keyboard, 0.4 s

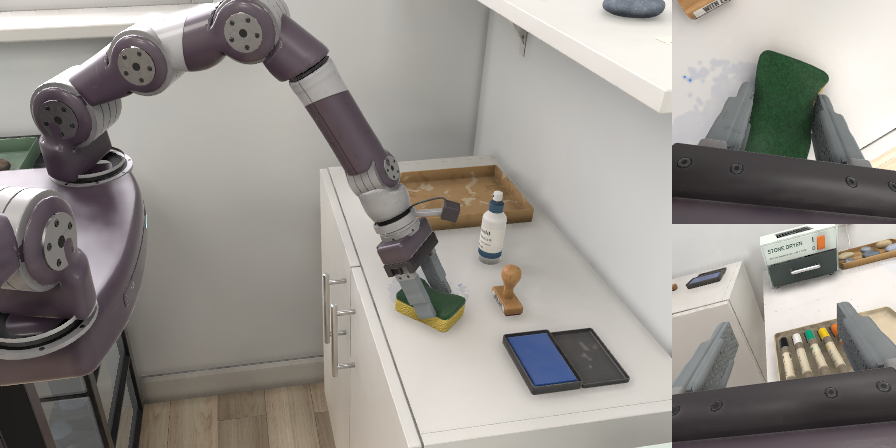R -144 594 380, 100 7 6, 6 3 -100, 94. L 149 625 797, 43 87 -24, -50 0 -87, 54. Camera 654, 0 52 85, 100 1 0

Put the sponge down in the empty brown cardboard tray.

L> d27 f1 w53 q1 x1
